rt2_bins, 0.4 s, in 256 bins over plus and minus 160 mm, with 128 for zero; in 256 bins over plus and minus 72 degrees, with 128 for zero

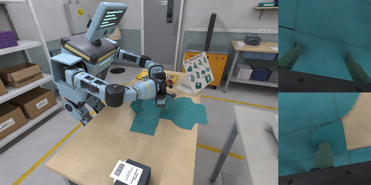R 622 -86 28, 21 1 -98, 1 -100 0, 0. L 559 45 15, 0 0 -100, 1 -100 0, 100. Base. Camera 690 -885 650, -26 82 -51, 96 29 -2

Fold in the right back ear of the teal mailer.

0 120 126 166 128 128 128 255 128 128 129 128 128 128 24 128 128 128
